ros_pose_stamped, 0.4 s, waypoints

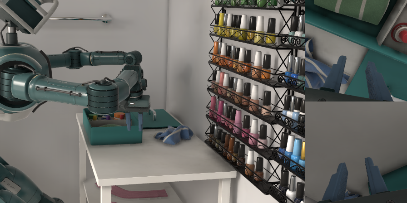R 451 -100 823, 10 24 -97, -94 35 -1, 30. L 536 265 820, 13 0 -99, -18 98 -3, 34. Base. Camera 129 -1768 1273, 22 95 -20, 98 -22 2
right_pose: {position: {x: 0.4506, y: -0.0995, z: 0.8230}, orientation: {x: -0.566, y: 0.814, z: 0.070, w: 0.112}}
right_gripper: {position: 0.0299}
left_pose: {position: {x: 0.5360, y: 0.2646, z: 0.8204}, orientation: {x: -0.090, y: 0.994, z: -0.008, w: 0.065}}
left_gripper: {position: 0.0336}
base: {forward: 0.0000, left: 0.0000, turn_left: 0.000}

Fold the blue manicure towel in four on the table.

right_pose: {position: {x: 0.4966, y: -0.0228, z: 0.8189}, orientation: {x: -0.380, y: 0.907, z: 0.056, w: 0.174}}
left_pose: {position: {x: 0.6258, y: 0.2664, z: 0.7926}, orientation: {x: -0.151, y: 0.982, z: -0.001, w: 0.116}}
base: {forward: 0.0000, left: 0.0001, turn_left: 0.000}
